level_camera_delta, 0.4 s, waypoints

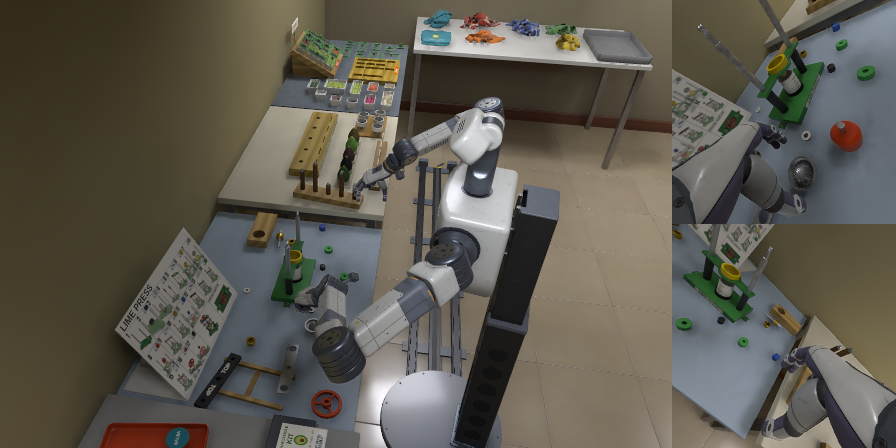R 152 1142 1620, 0 100 5, -100 0 5, 81, tips 15 -1 124, 24 95 125, 6 95 125, -10 40 66, -21 39 59. L -48 1260 1152, 0 100 0, 66 0 -75, 81, tips 15 1 125, 24 -95 125, 7 -94 126, -10 -40 66, -21 -39 60. Base. Camera 2088, 1 62 79, 100 -2 0

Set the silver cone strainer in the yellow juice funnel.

R500500500500500499499t500500500i500501500m500501500r500500500l501500500 L499531501500501500490t500496500i500506500m500505500r500500500l501500500 B500500500
